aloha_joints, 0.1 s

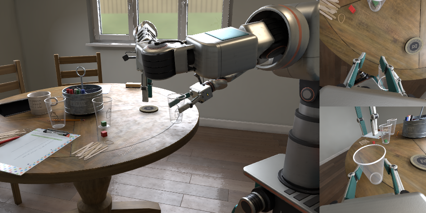R joints 80 -14 -116 65 -140 -9 -132, 460 373 78, 0 94 -34, 100 0 0, 72. L joints 50 76 -39 107 128 -126 -63, 468 522 152, 0 -1 -100, 73 -68 0, 52. Torso joints 255. Camera -526 1022 481, 82 -47 -32, -49 -87 -1
[0.875, 1.331, -0.673, 1.860, 2.238, -2.196, -1.100, 0.36, 1.396, -0.252, -2.018, 1.141, -2.435, -0.161, -2.308, 0.50, 0.255]

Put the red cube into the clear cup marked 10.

[0.766, 1.372, -0.599, 1.709, 2.154, -2.100, -1.488, 0.36, 1.396, -0.253, -2.019, 1.140, -2.435, -0.162, -2.307, 0.49, 0.255]
